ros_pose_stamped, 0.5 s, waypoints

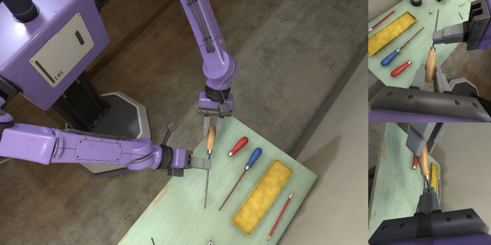R 649 -36 112, 74 45 -49, 49 14 86, 3. L 612 59 122, 26 -51 -82, -89 -45 -1, 24. Camera 696 -222 902, -20 31 -93, 84 55 0
right_pose: {position: {x: 0.6490, y: -0.0355, z: 0.1120}, orientation: {x: 0.473, y: 0.724, z: 0.453, w: 0.217}}
right_gripper: {position: 0.0035}
left_pose: {position: {x: 0.6124, y: 0.0586, z: 0.1221}, orientation: {x: 0.812, y: -0.500, z: 0.258, w: 0.156}}
left_gripper: {position: 0.0245}

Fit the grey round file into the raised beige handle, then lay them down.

right_pose: {position: {x: 0.6488, y: -0.0400, z: 0.1124}, orientation: {x: 0.477, y: 0.723, z: 0.446, w: 0.227}}
right_gripper: {position: 0.0000}
left_pose: {position: {x: 0.6131, y: 0.0528, z: 0.1220}, orientation: {x: 0.809, y: -0.501, z: 0.262, w: 0.158}}
left_gripper: {position: 0.0003}
